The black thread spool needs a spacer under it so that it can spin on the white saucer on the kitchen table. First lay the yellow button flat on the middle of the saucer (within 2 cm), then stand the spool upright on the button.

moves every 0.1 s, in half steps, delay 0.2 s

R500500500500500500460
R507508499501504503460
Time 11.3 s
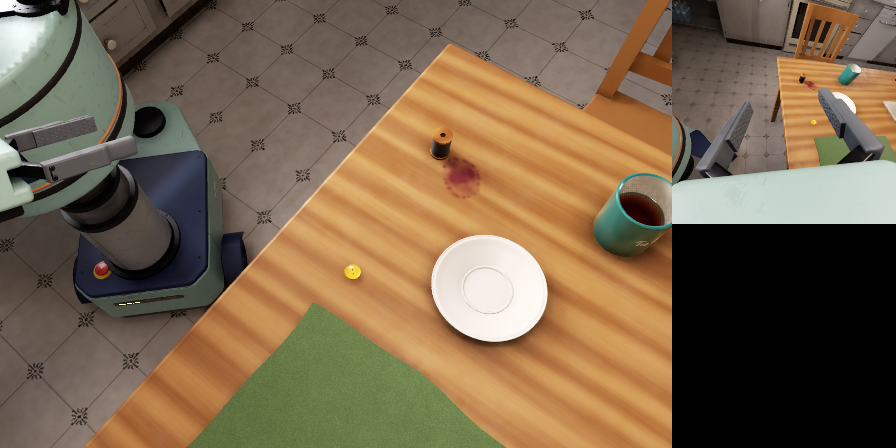C564 R439608331569541559572463441080e375498330

R520520497502512505460
R537536496504520514500
R554550494505530516500
R564560492506536522466
R569566491506540522500
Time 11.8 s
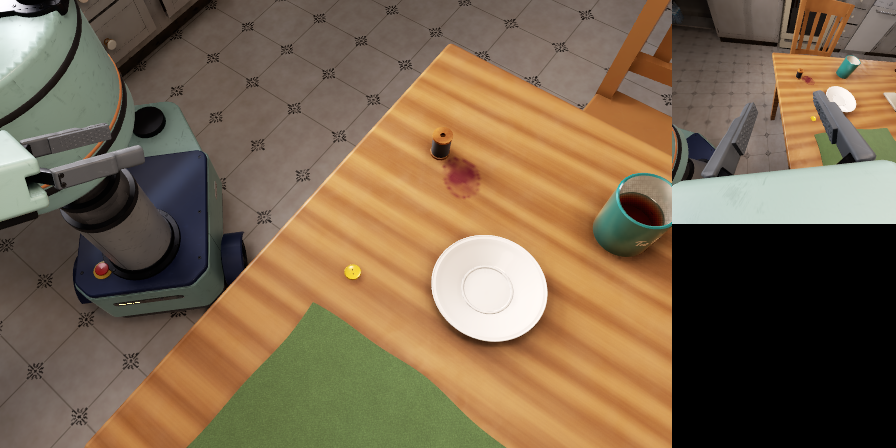C564 R446614330573545551567469432032e378500329

R569568488505540524500
R570568489505540524500
R570568489505540524500
R570568489505540524500
R570568489505540524500
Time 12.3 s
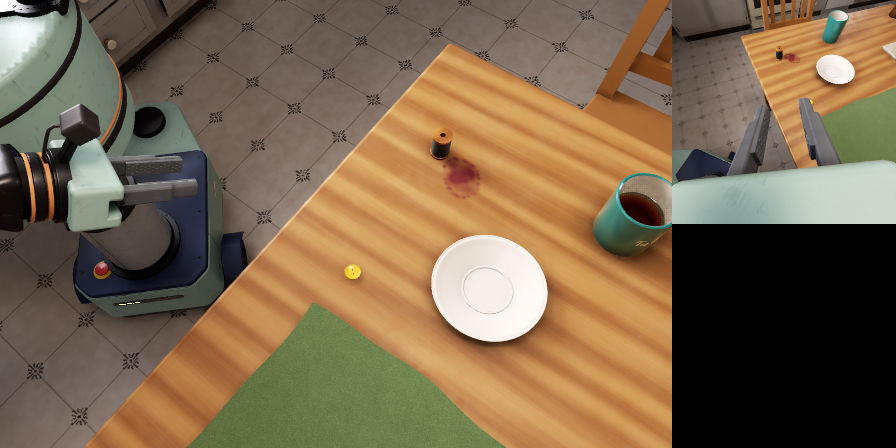C564 R460628328577555534550482415032e387505325

R569568488505540524500
R569568488505542524500
R568568490507542525500
R568570490507540525500
R566570489505540524500
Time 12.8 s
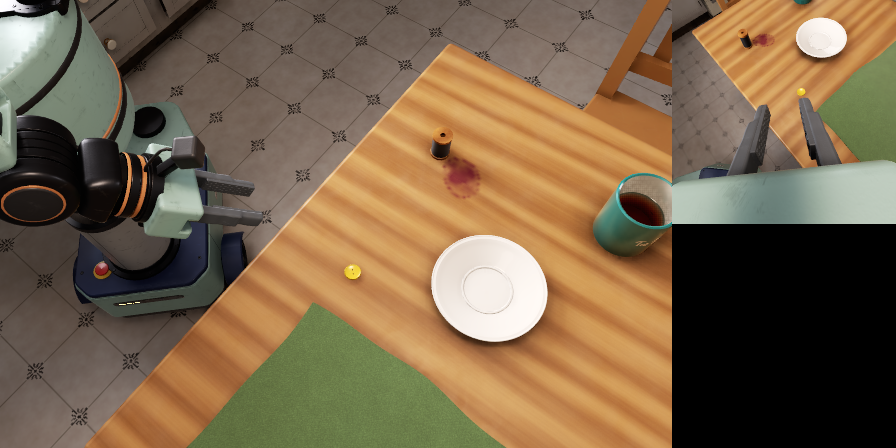C564 R476644326572569512522494403032e402513325

R564570488505540524500
R564570488505540524500
R561570489505540524500e602544560
R554572489505540524500e606548573
R546566491503534520500e597544577
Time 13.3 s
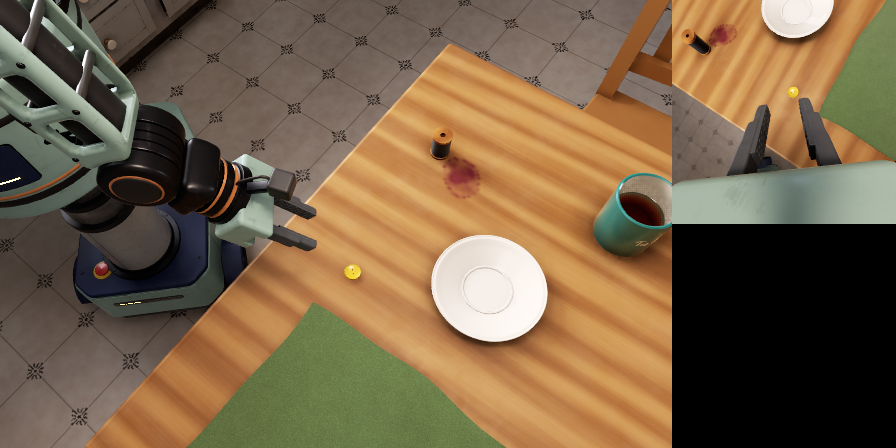C564 R489658323561579497496500400032e421521332

R535554490503528515500e577542566
R523536492501518510500e551530547
hold
hold
hold
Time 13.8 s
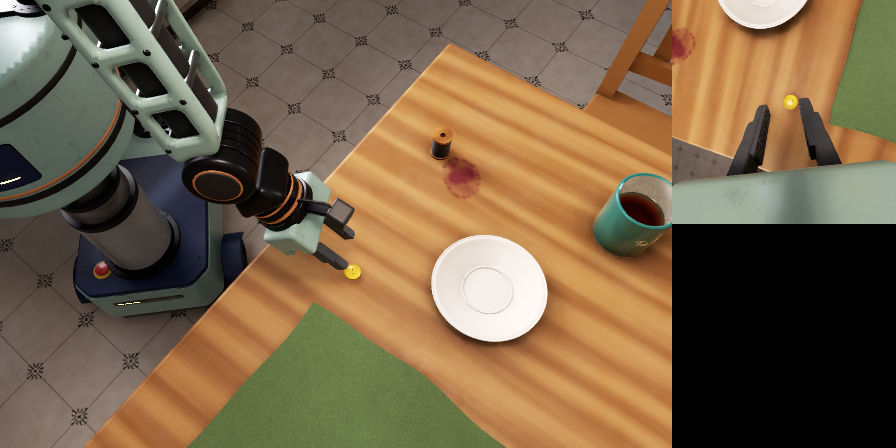C564 R496669322551586489477500403032e436529345

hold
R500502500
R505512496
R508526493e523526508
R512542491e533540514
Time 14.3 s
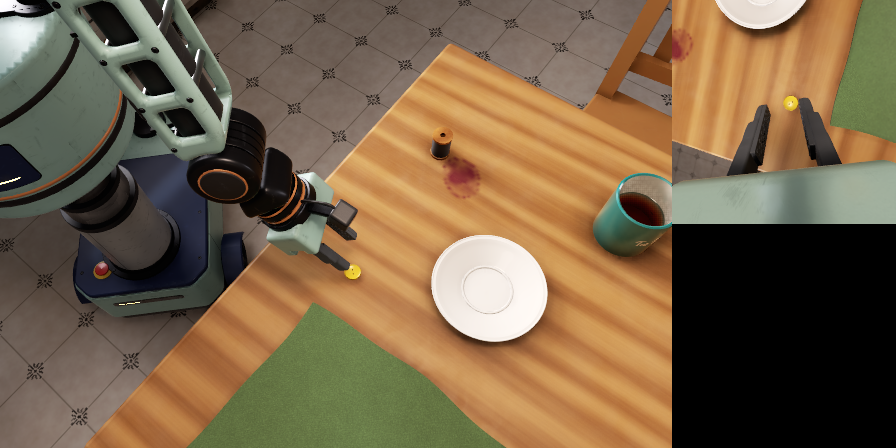C564 R496670322550586488477500403032e437530345

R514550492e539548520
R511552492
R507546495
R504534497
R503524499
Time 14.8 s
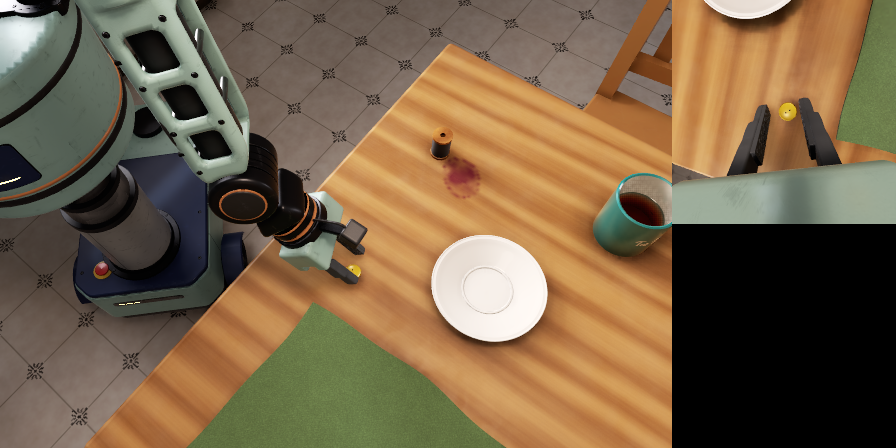C564 R499680320550586489477500403032e443539347

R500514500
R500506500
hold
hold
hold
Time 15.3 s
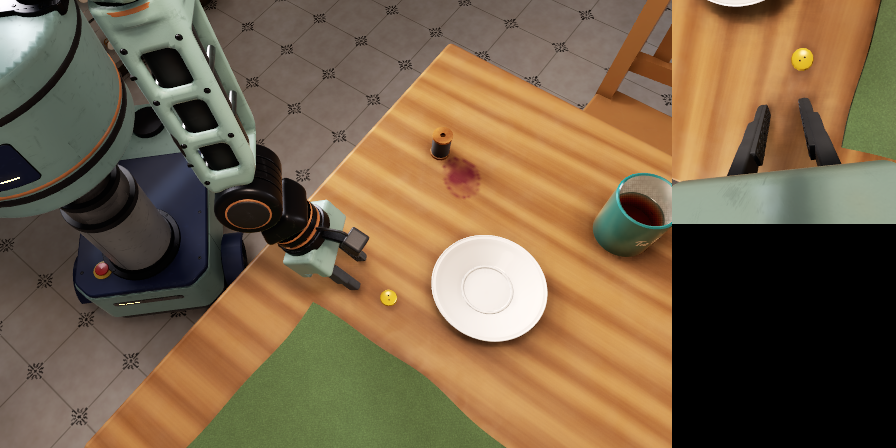C564 R499683320551585488477500403032e445542348

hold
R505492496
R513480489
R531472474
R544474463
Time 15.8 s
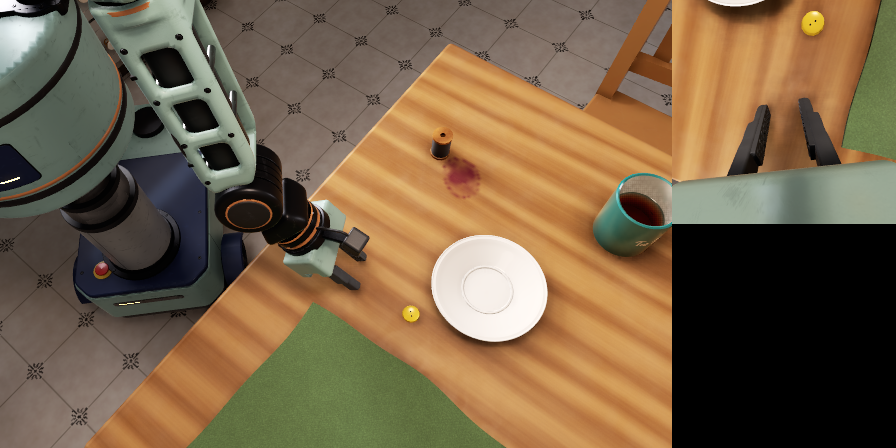C564 R500682319550586488477500403032e444541347

R557486452
R561498449
R556508453
R545518461
R530524475
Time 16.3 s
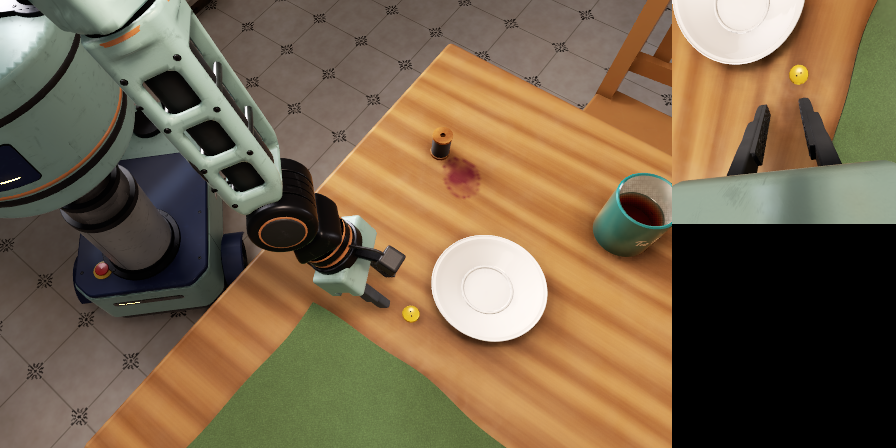C564 R512680309550586488477500403032e440545336

R517524486
hold
R501506498
hold
hold
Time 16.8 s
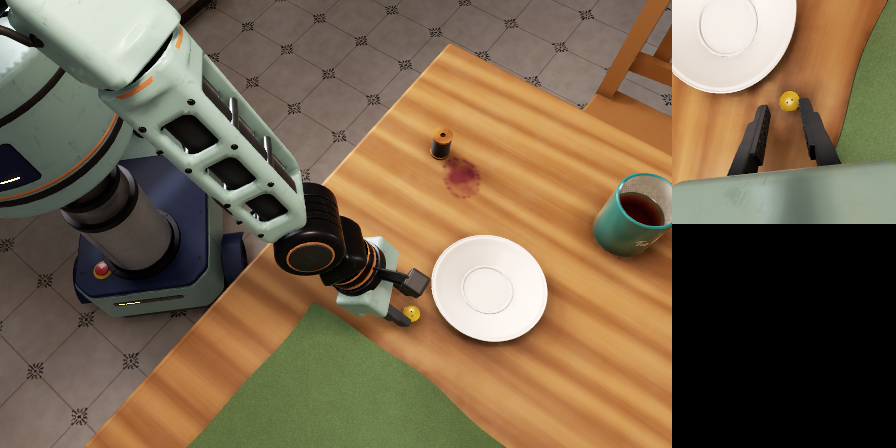C564 R515683307551585488477500403032e440550333

R501490498
R505478496
R513480489
R518494485
R518516489
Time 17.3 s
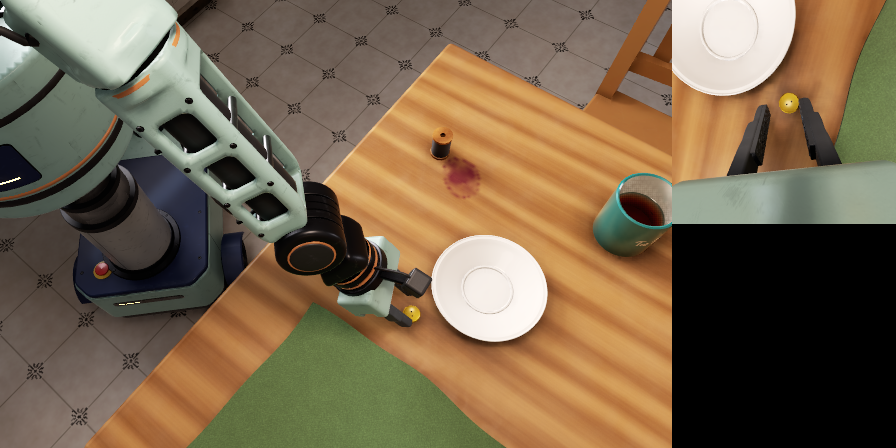C564 R517680306551585488477500403032e438549331

R508524493
R503516499
hold
hold
R500506500500500500490
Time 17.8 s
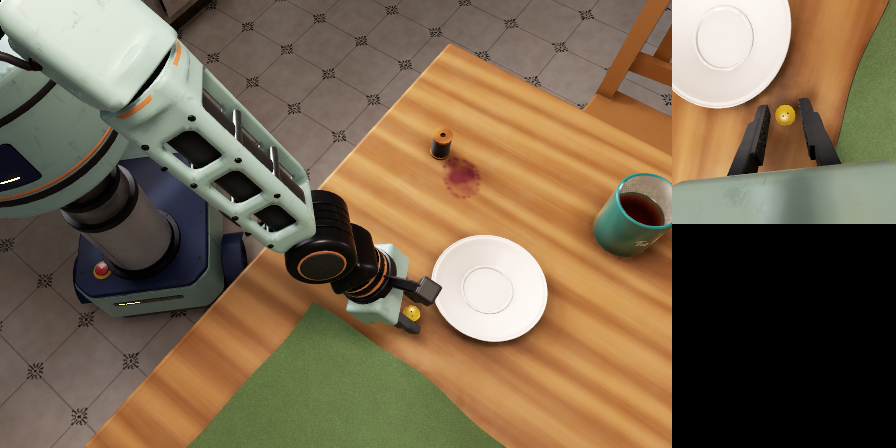C564 R518683304551585488477500403031e438553329

R499506502500500500468
hold
hold
hold
hold
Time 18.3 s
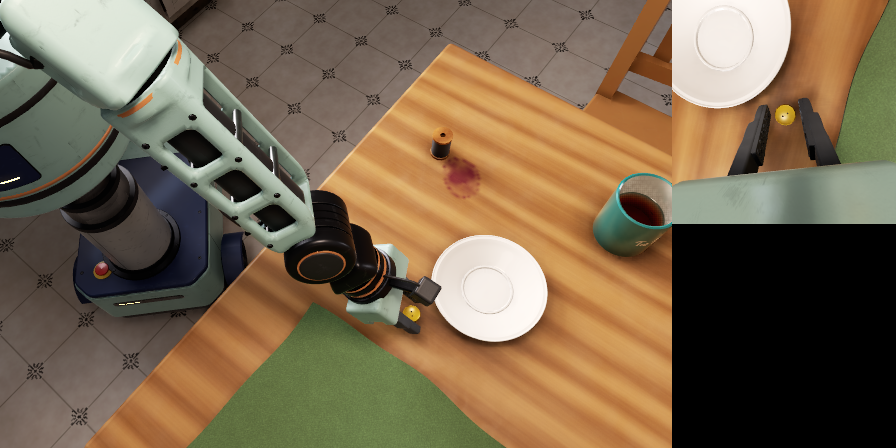C564 R518683304551585488477500403023e439553329

R500498500
R502484501
R503466502
R513440505
R525428512
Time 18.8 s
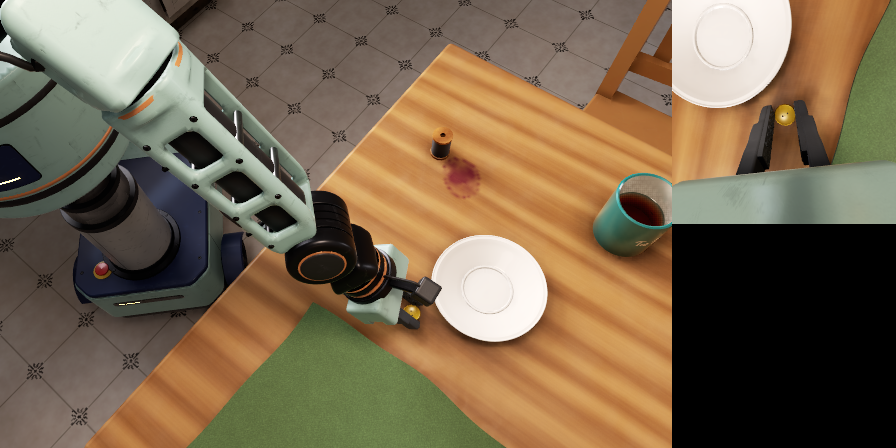C564 R519681304551585488477500403022e438551329

R553432520
R576448531
R592474540
R591496538e536546522
R573516525e536552522
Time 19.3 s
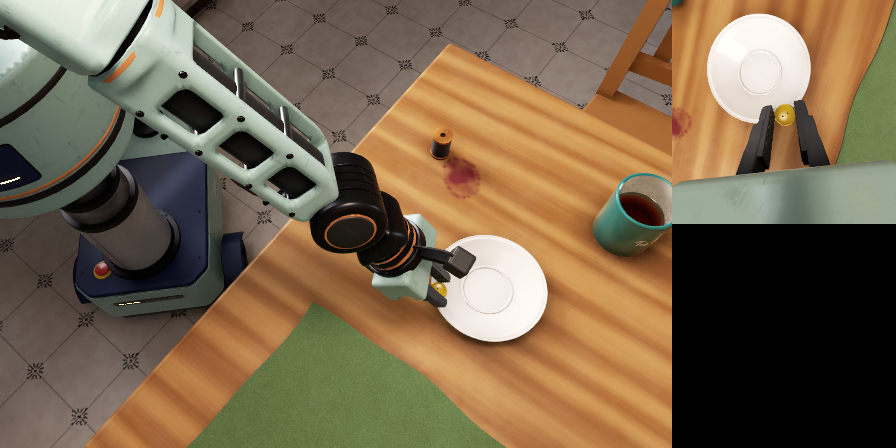C564 R532669311550586488478500403022e437548330

R552524513
R528518504
R512508500
hold
R500498504
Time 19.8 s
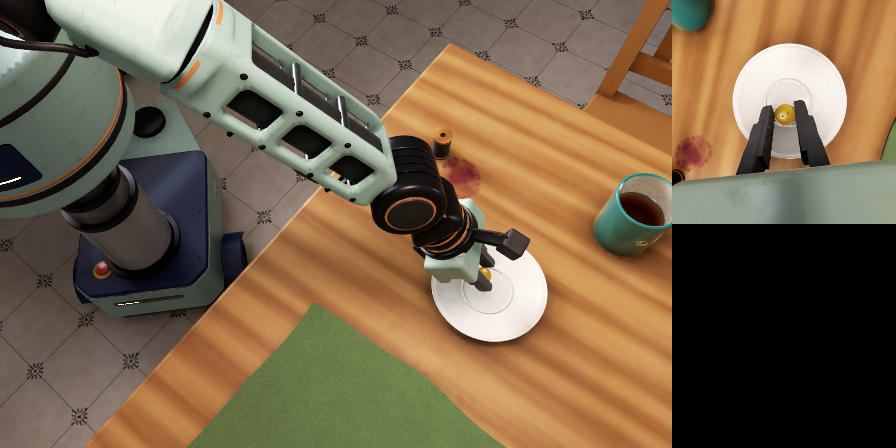C564 R541673313550586488477500403022e442557333

hold
R501500503
R500502500
R506512497
R512526495
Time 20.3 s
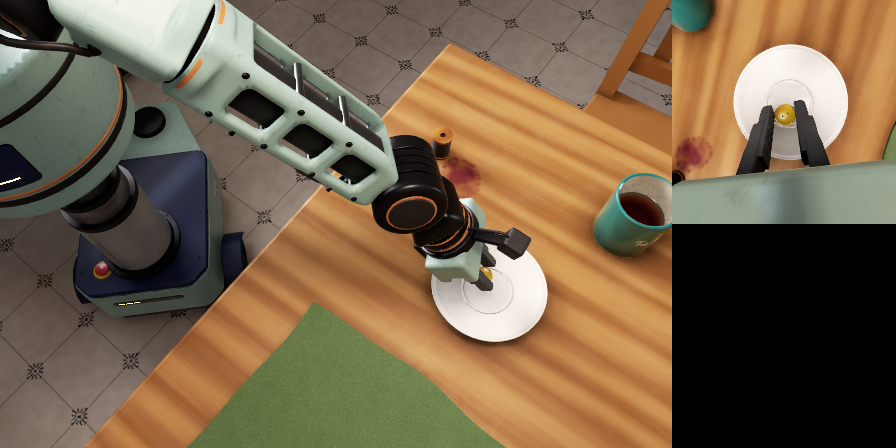C564 R541673313551585488477500403022e443557333

R516538495
R515542494
R511534497
R505524498
R500514500
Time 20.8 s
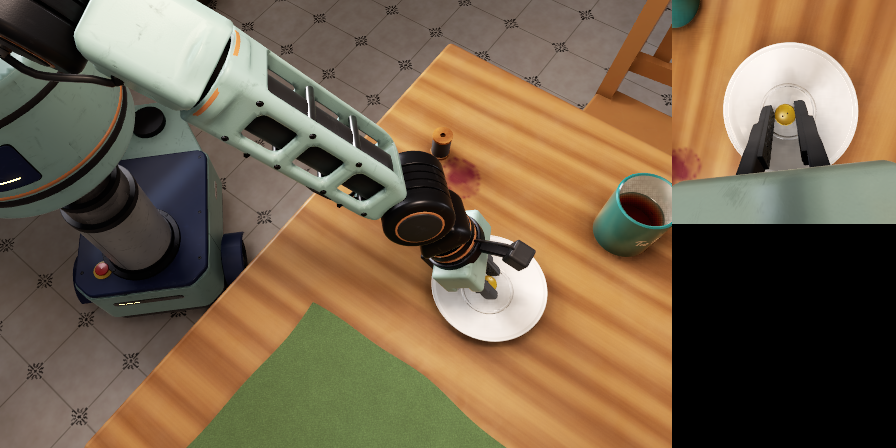C564 R544680312550586488477500403022e444565332

R500504500
hold
R500500500
R501500503
hold
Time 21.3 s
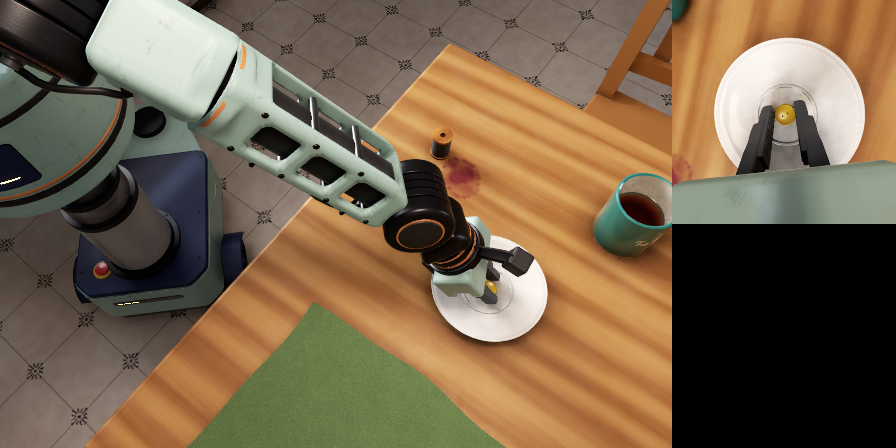C564 R544682312551585488477500403022e444567332

hold
hold
R499498502
R498498499
hold
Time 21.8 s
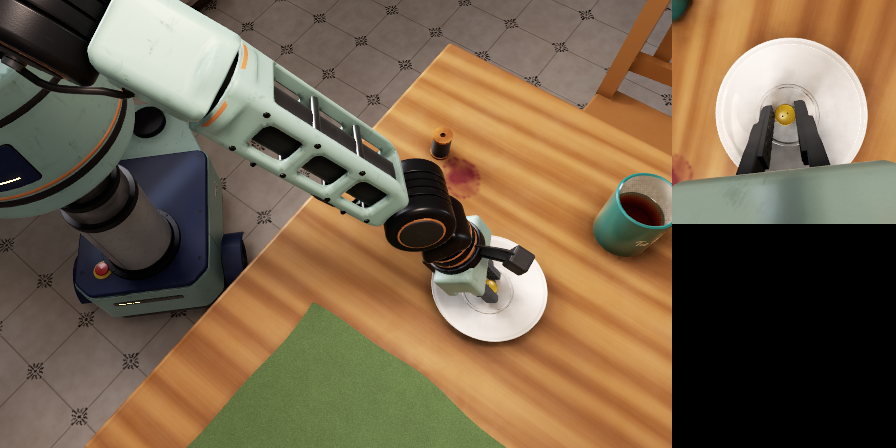C564 R544682312551585488477500403022e445567332

hold
R500500500500500500510
R500500500500500500508
hold
hold
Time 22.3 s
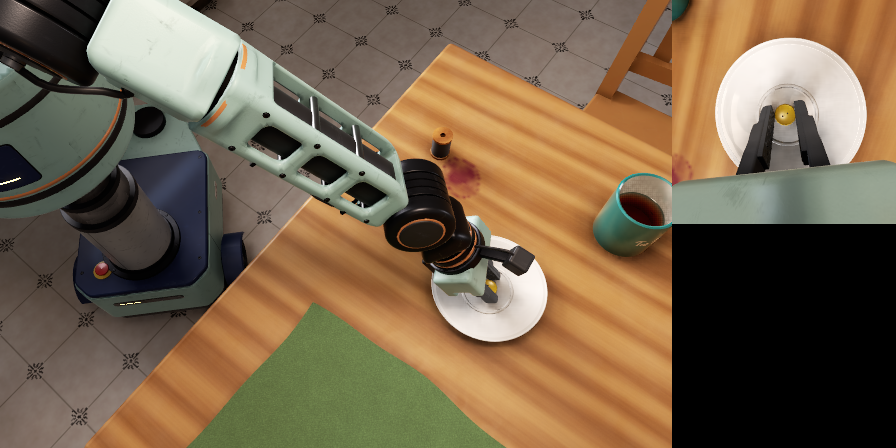C564 R544682312551585488477500403022e445567332

hold
hold
hold
hold
hold
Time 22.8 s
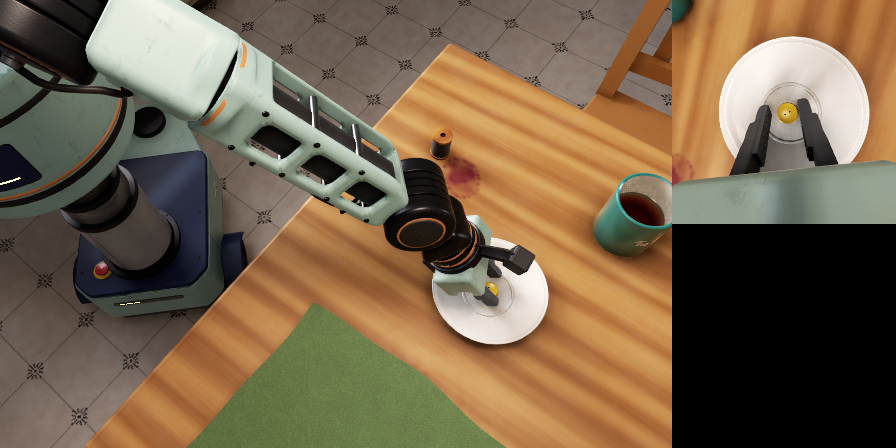C564 R544681312551585488477500403029e444567332

Re494506490
Re489510482
Re485516473
Re482518471
Re481522469
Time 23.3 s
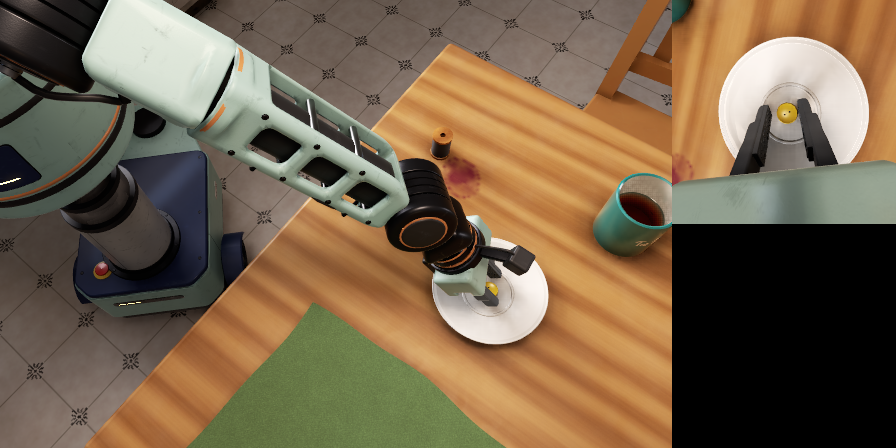C564 R544681312551585488477500403029e443568330

R499502502e478526465
R498502499500502500519e475528463
R499484502e477508471
R497458505e483480481
R493428524e489438499
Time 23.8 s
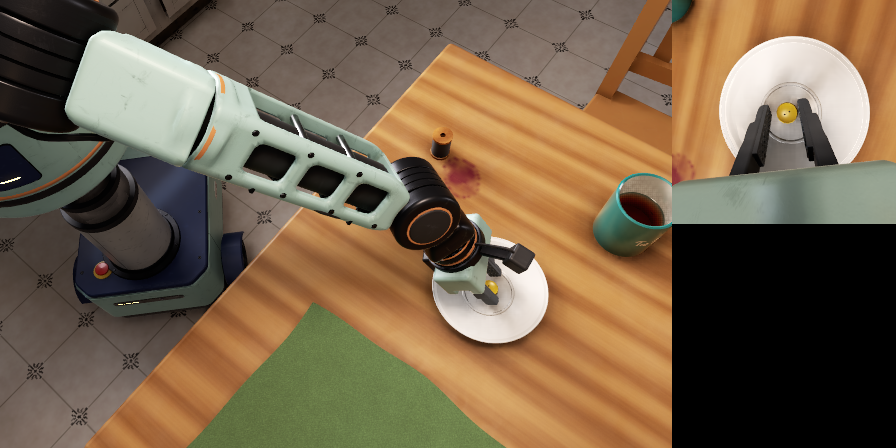C564 R544681313550585488477500403030e439572323

R488410550e493404517
R480412576e498388536
R475422594e504388550
R467440603e508396564
R466452609e512406573
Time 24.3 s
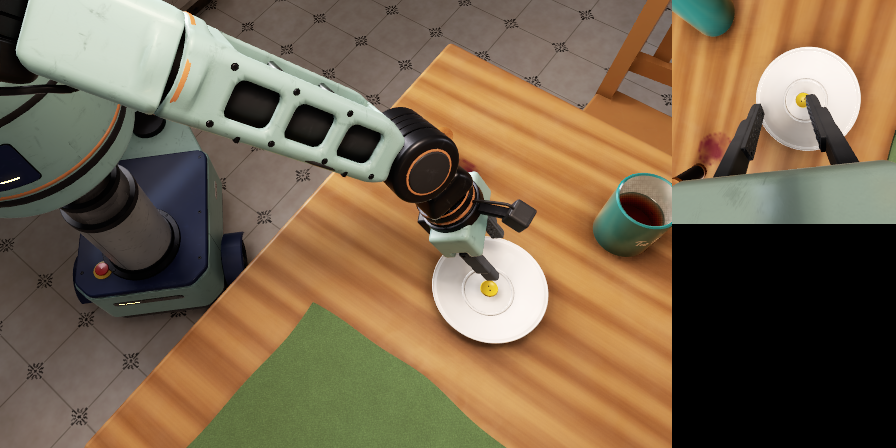C564 R541665323551585488477500403048e437553327

R465466616
R464476617
R465488620
R465498620500500500500
R471512617
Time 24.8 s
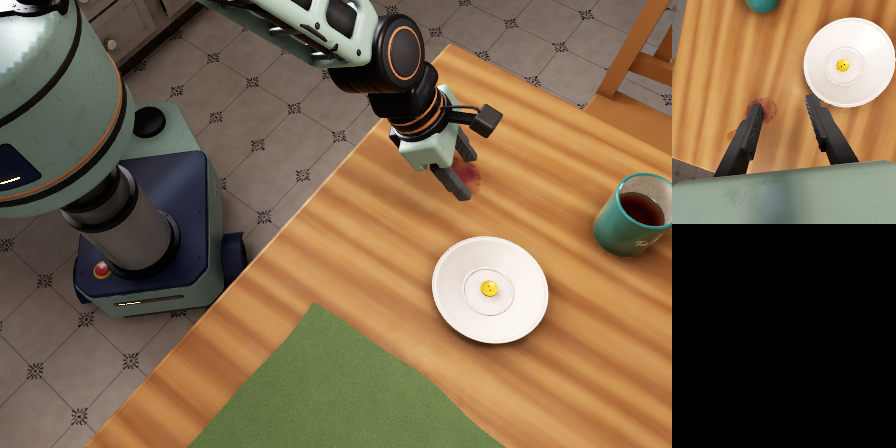C564 R533657348551585488477500403048e440536343

R477526611
R488538587
R499544559
R505536528
hold
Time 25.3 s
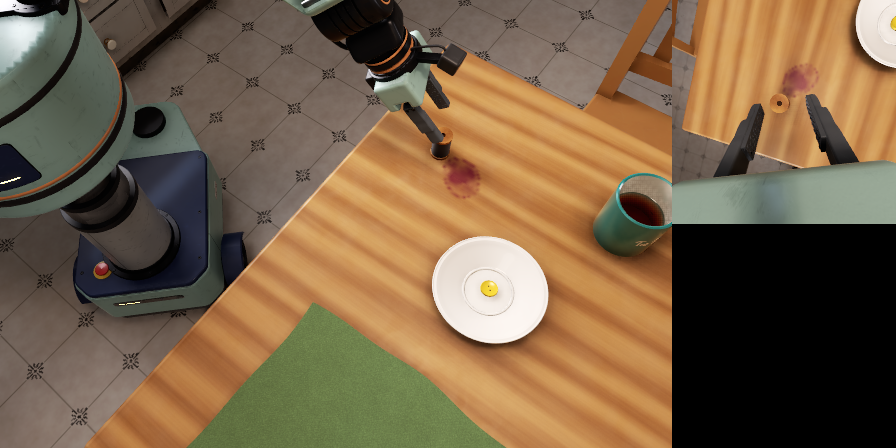C564 R529663369551585488477500403048e444538350

hold
hold
hold
hold
hold
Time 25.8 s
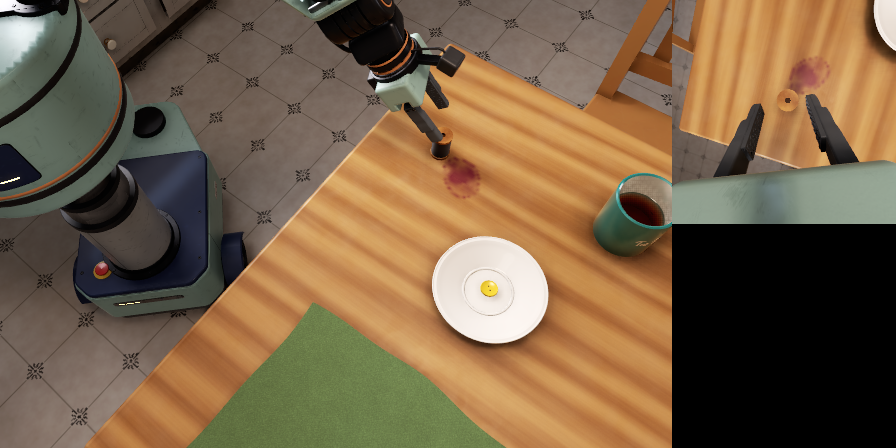C564 R529665370551585488477500403048e445540351

hold
R498498499
hold
hold
hold
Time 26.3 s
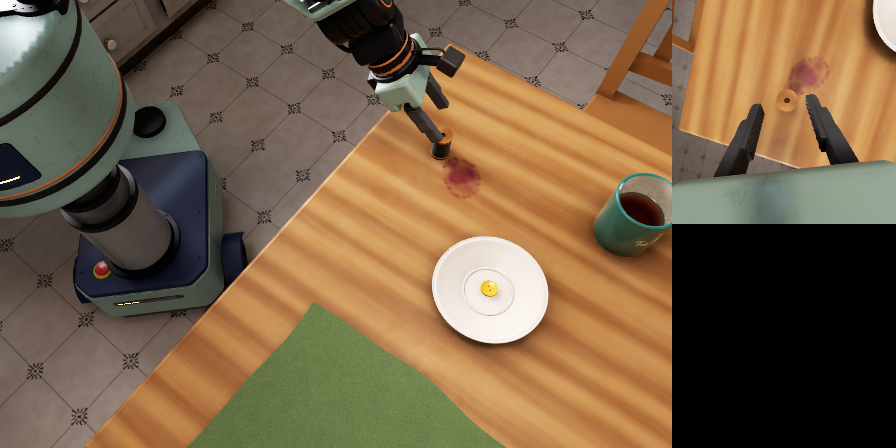C564 R529665370551585488477500403048e445540351

R507512499
R515524497
R524540495
R524548495
R520548493
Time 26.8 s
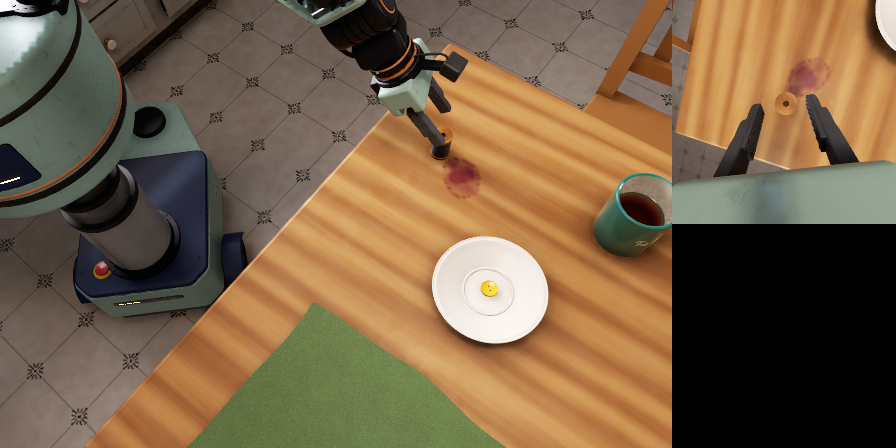C564 R531669369551585488477500403048e447544351

R515544494
R508534498
R503524499
R500514500
hold
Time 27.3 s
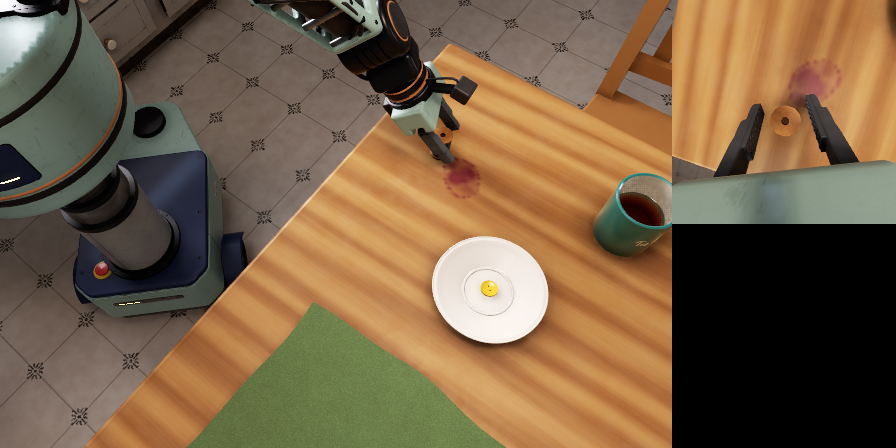C564 R534678368551585488477500403048e450552350

hold
hold
hold
hold
R499500502
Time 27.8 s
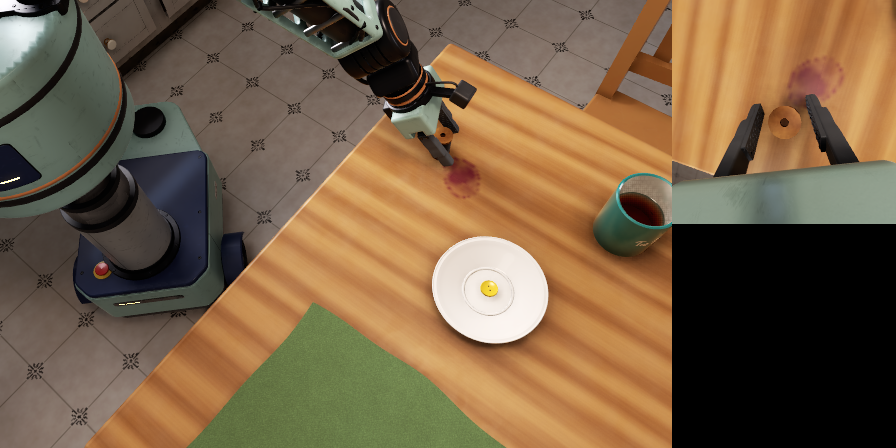C564 R534678368551585488477500403048e450553350

hold
hold
R499500502500500500460
R499498502500500500460
R499498502500500500460
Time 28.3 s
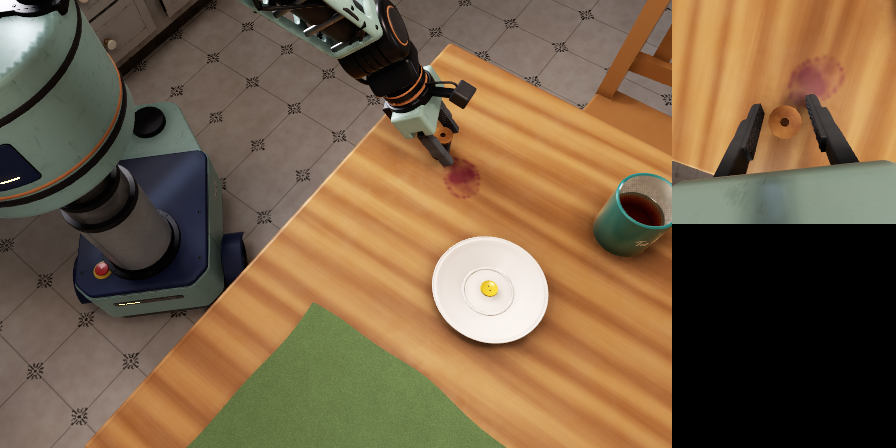C564 R534678368551585488477500403048e450553350

R500498500500500500460
R500500500500500500471
hold
R500488500
R500468496
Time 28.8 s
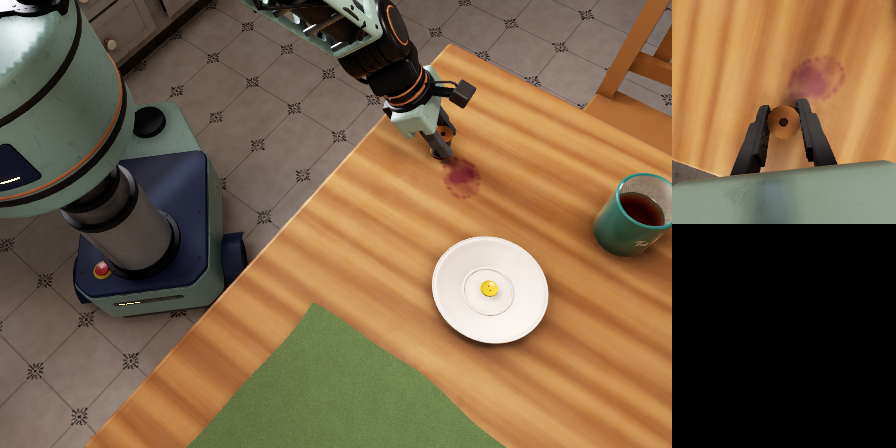C564 R534678368551585488477500403028e450553350

R500442479
R501420457
R501414429
R501424400
R501442376
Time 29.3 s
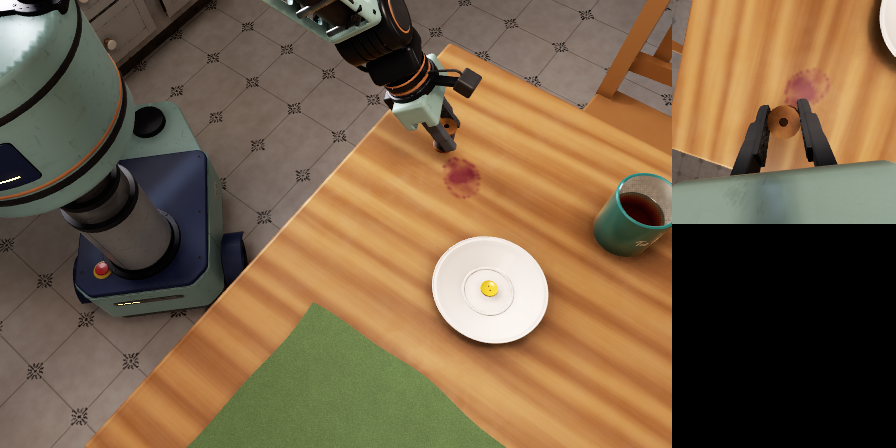C564 R535667363551585488477500403028e446543350

R501460368
R502476361
R504492362
R507508369
R513524374
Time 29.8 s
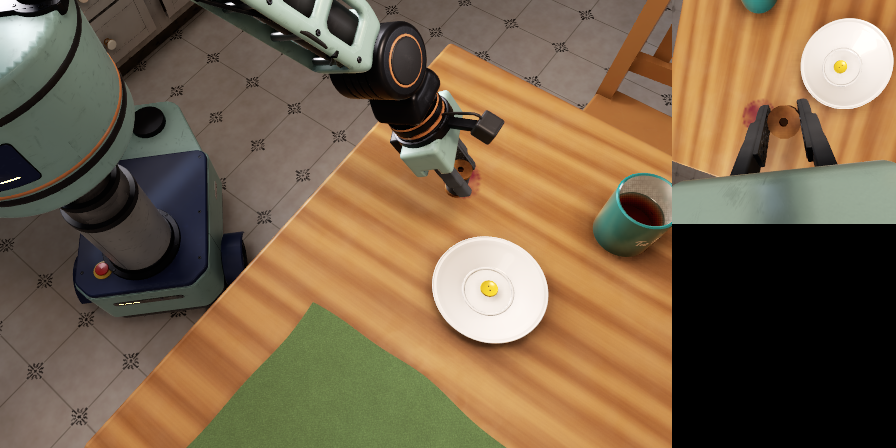C564 R536658335551585488476500403028e438540337

R516536394
R518544423
R516540456
hold
hold
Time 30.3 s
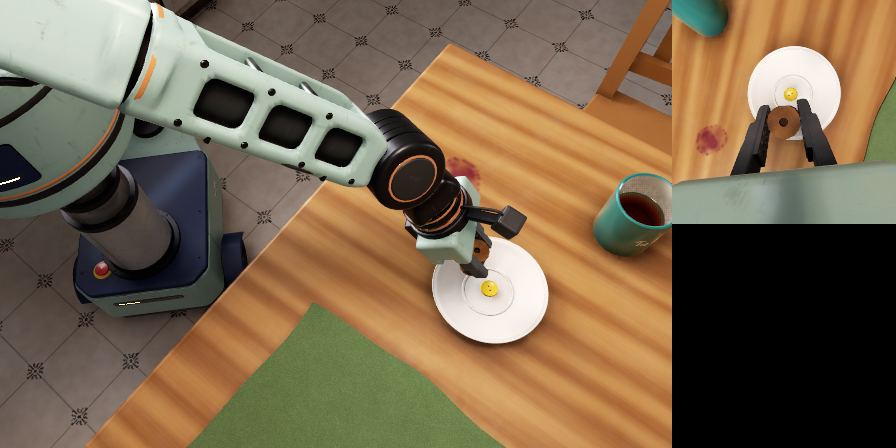C564 R539666313551585488477500403028e434556322

R500500500
hold
R500500500
R507506499
R519516499
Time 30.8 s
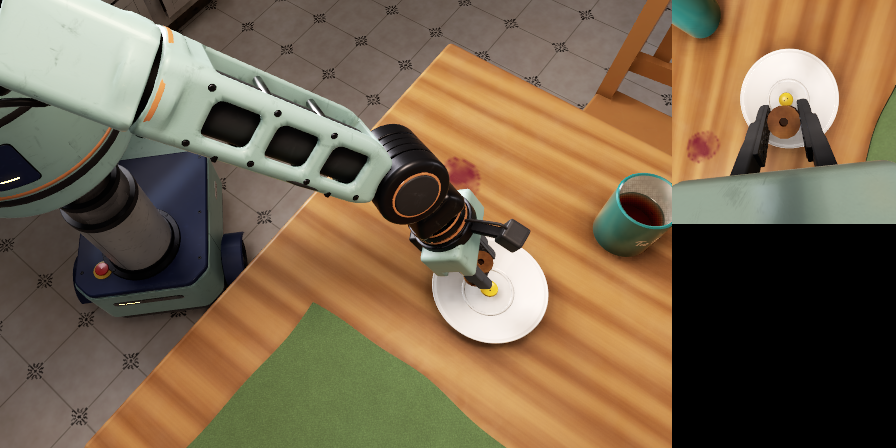C564 R540667313551585488477500403028e434557322

R530530496
R532540495
R525542496
R515536497
R507524499
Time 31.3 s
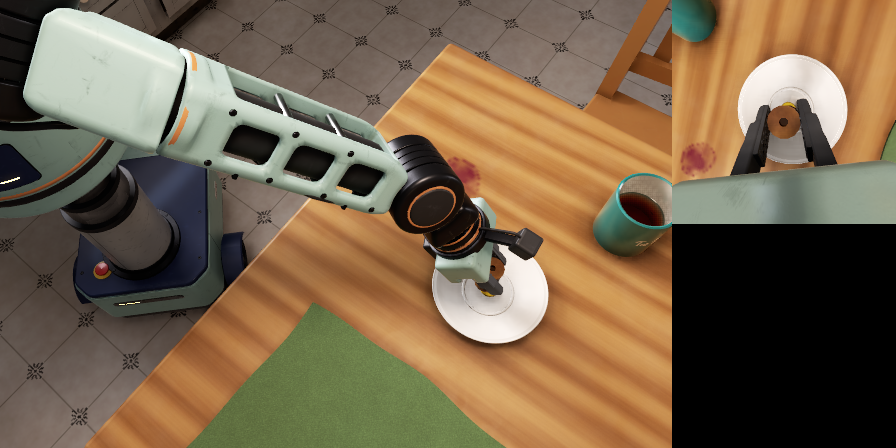C564 R545673312551585488477500403028e437567322

hold
R500504500
hold
hold
hold
